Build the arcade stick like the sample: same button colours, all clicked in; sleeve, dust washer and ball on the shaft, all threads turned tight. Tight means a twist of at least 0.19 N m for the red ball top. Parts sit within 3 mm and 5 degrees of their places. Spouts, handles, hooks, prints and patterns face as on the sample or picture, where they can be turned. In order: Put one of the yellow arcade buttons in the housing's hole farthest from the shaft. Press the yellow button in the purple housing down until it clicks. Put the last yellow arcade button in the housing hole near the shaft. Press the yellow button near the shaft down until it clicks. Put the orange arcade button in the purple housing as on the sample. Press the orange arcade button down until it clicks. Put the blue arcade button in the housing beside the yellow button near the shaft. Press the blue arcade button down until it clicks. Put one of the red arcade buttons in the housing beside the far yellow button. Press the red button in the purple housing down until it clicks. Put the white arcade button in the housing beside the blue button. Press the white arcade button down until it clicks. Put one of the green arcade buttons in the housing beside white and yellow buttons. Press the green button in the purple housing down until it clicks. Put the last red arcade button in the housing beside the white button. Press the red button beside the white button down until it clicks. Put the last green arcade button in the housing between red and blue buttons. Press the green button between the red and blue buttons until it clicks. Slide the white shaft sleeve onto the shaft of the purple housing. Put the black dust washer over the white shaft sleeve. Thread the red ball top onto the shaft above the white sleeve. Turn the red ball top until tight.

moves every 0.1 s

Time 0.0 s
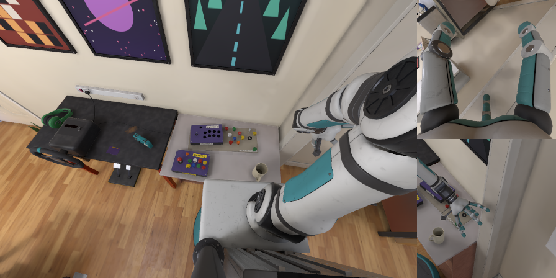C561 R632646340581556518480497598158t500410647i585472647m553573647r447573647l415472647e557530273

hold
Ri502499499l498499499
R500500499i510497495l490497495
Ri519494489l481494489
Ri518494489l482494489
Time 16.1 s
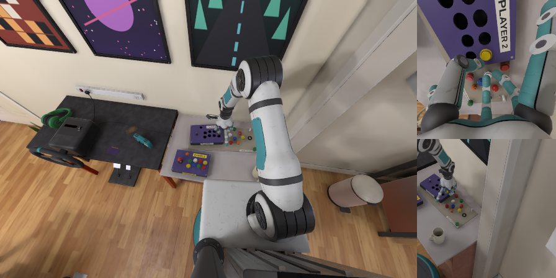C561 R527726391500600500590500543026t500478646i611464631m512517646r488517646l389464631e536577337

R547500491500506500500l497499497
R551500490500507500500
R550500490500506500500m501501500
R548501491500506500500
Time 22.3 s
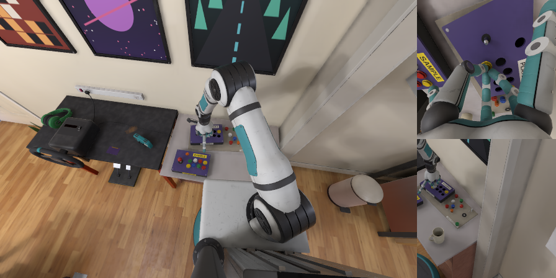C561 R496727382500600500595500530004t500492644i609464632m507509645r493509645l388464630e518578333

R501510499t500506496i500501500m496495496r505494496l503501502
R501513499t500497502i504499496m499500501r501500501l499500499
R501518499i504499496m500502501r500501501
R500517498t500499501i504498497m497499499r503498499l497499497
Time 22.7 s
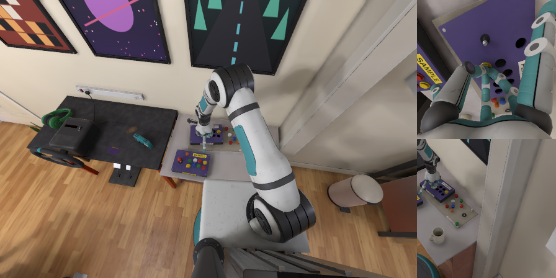C560 R495729383500600500595500530001t500495643i609465633m507507645r493507645l391464632e517580335

Rt500504498i500499500m495496497r506495497l501500501
Rt500507496i496501503m493493495r507492495l505501504
Rt500507496i494502505l506502505
R500514498500500501500i494502505m493493495r508492495l506502505
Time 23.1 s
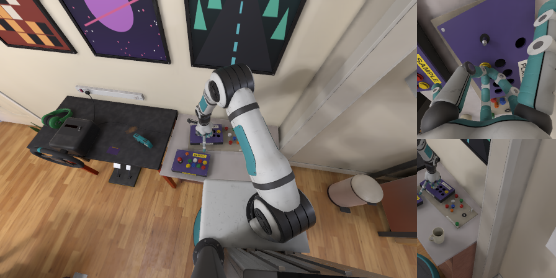C560 R495729383501600500595499530000t500496642i607465635m507506644r492507644l394465636e517580335

R499505498i494502505l505502504
R499495498i495502504m493494495r508493495
R501491498t500501499i499500500m496498497r505497497l499500499
R505490498t500490503i504499497m502505500r499504500l496499496
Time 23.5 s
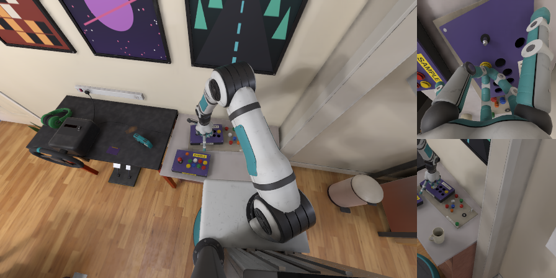C561 R496727382500600500595500530000t500496642i601467639m506506644r493506645l399467639e519578332

R518493496t500483504i511496490m506510502r494510502l489497491
R531496495500499500500t500484504i509497493m506511503r494511502l488496490
R544499493500498500500r495508502
R551499493500498500500i504499496l496499496
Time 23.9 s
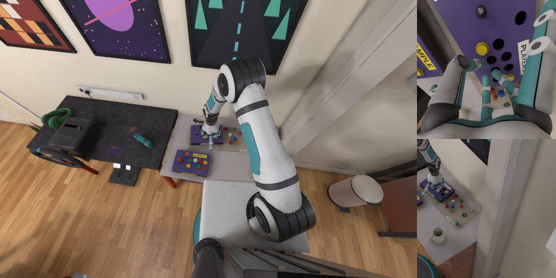C561 R508726380500600500595500531025t500479646i610464632m512516647r488516646l389464631e525574333

R554499492500498500500i503499497l498499498
R553499492500497500500
R553500492
R553500493500498500500
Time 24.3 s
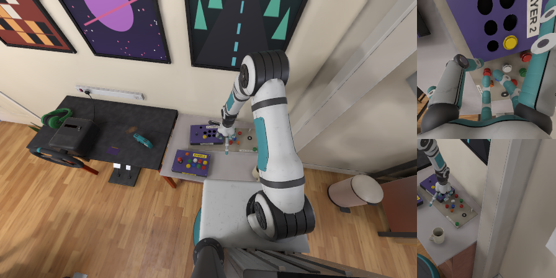C561 R530726377499600500594501535027t500478647i612463630m513518647r487517647l387463629e538571335

R552501493500498499500
R547504493500498499500
R533507494500498500500
R518509497
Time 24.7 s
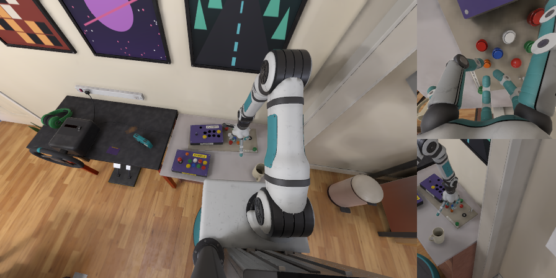C561 R549728375499600500593501538027t500478647i612463629m513518647r487517647l387463629e550571336

R507506499
R502502499500500499500
hold
hold
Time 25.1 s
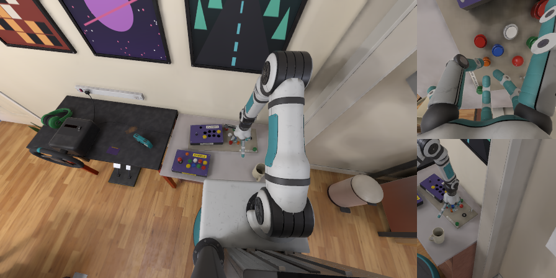C561 R551729375500600500593500538027t500478647i612463629m513518647r487517647l387463629e551572337

R500507499
R500514500
R500517500
R500515500t500502500m499498500r501498500
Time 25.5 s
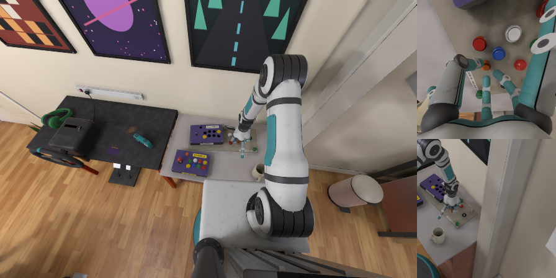C561 R551735375500600500593500538027t500478647i612463629m513518647r487517647l387463629e551577339

R500510499t500505500m497495500r503496500
R500505499t500505500
Rt500505500m496496500r503496500
R501500499t500504498m497496498r503496498
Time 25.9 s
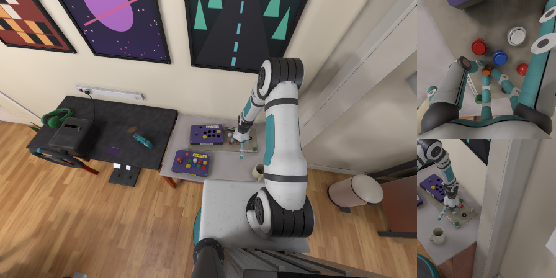C561 R551738375500600500593500538019t500483647i612463629m510514647r489514647l387463629e551579340

Rt500509495i495502504m494493495r506493495l503501503
Rt500514491i494502505m492489492r508489492l506502506
R501498499i494502505l507503506
R500490500i494502505l507502506
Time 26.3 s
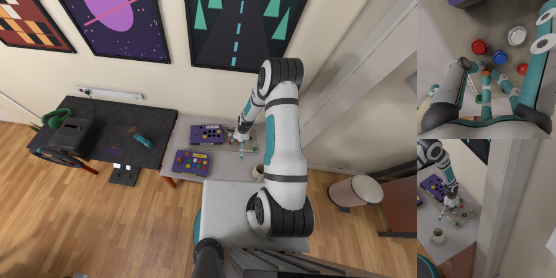C561 R551738375500600500593500538015t500484646i607465634m509512646r490513646l392465634e551579340

R498480501500502500500i494502505l506502505
R488470505500505500500i494502504l506502505
R476467509500507500500i494502504
R463474514500508500500i494502504r507489493
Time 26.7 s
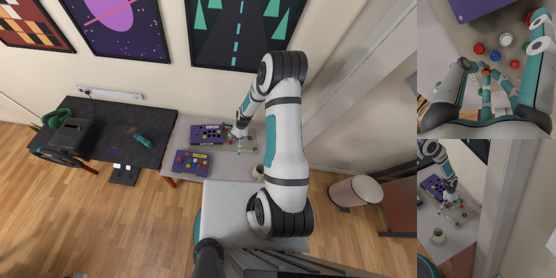C561 R545727377500600500595500532015t500484646i600467639m509512646r490513646l399467639e547571336

R455486518500509500500i493502504
R451495520500510500500i493502504
R450498520500510501500
R450499520500509501500i495502502
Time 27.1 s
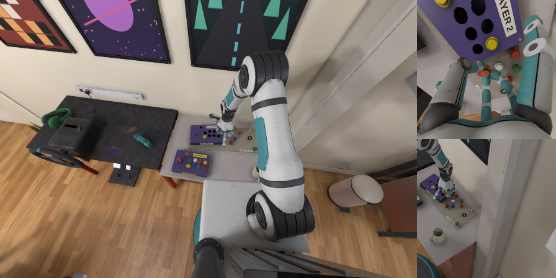C561 R525723386500600500598500518015t500484646i593470643m509512646r490513646l400467640e536572335

R450499520500509501500
R450499520501509500500
R450499520501509500500
R452501519500509501500
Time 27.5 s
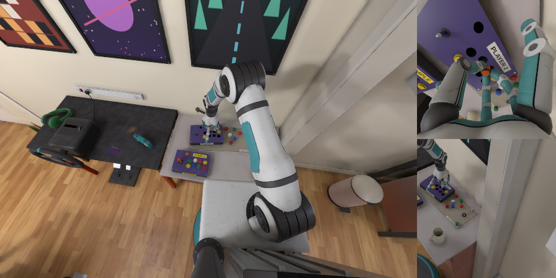C561 R503723394501600500600499505015t500484646i589471645m509512646r490513646l400467640e524580336

R457503517500508501500
R470507512501506501500
R484508506501503501500
R495505502
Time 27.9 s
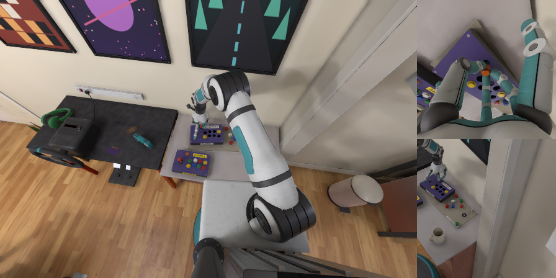C561 R489726400500600500600500495015t500484646i589471645m509512646r490513646l400467640e518588337

R499501500
hold
hold
R501501499
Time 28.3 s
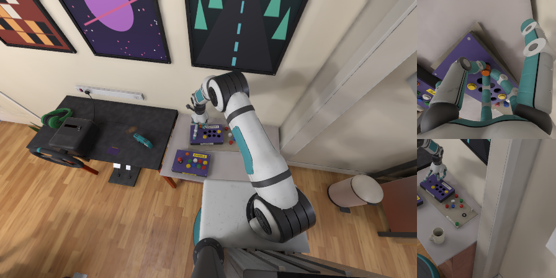C561 R489727400500600500600500496015t500484646i589471645m509512646r490513646l400467640e517589337

R501504500t500510495m496493496r505492495
R501505500t500503498m498498498r502497498
R501504499t500499500m500501500r500501500
R501502499
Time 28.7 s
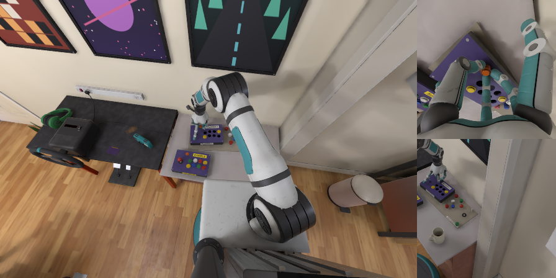C561 R489729400500600500600500496018t500482646i589471645m510513646r490514647l400467640e517590337

R501501499m500501500r500501500
Rt500499500m501501500r499501500
Rt500497500i502499499m502503500r498502500l499500499
Rr498503500
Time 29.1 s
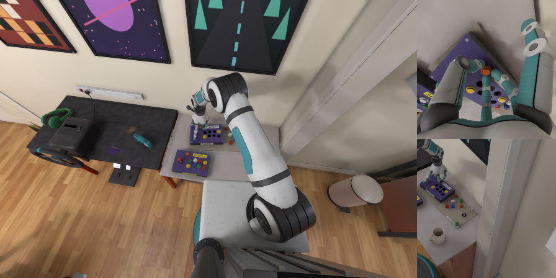C561 R489729400500600500600500496022t500481646i590471644m511515646r489515646l400468640e517591337

Rm501502500r498502500
R500498499t500502500i522493485m499499500r501499500l487496489
R500496499t500504500i522493485m498496500r503497500
R501493499t500504500
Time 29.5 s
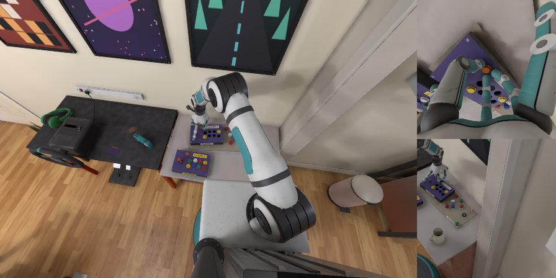C561 R489729400500600500600500496020t500482646i609465632m510514647r489515646l390464631e517590337

R501493499t500505500m497496500r503496500
R501494499t500504500m497496500r503496500
R500496499t500504500m497496500r503496500
Rt500505500m497496500r503496500
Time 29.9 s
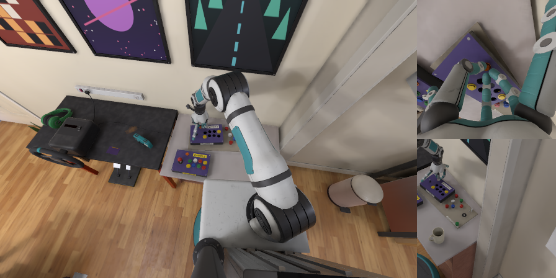C561 R488727400500600500600500496010t500487646i612463629m508510647r492511647l387464629e517589337

Rm497496500r503496500
R501501499t500505500m496496500r503495500
R501506499t500505500m495494502r504495500
R501510499t500505500r505494501
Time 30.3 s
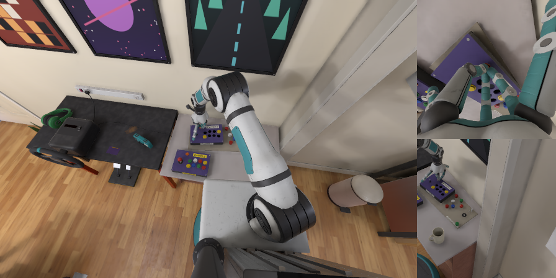C561 R488728401500600501600500496000t500493647i612463629m505505650r492507649l387464629e517590337

R501514499t500503498m496495498r506495499l500500501
R500520498t500505497i496501503m496495497r507495497l505501504
R499521499t500508495i496501504m494494496r508494496l506502505
Rt500515492i495502504m490491493r511490493
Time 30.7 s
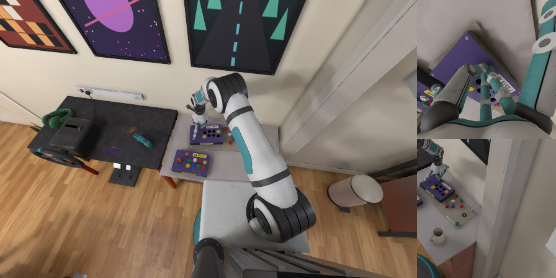C560 R488728402500600501600500496000t500491648i610464632m504501649r493504649l394466635e516591339

Rt500519489i494502505m488488491r514487491l503501503
Ri494502505m488488491l502501502
R498519498i494502505l502501502
R498509498i494502504r513488490l503501502
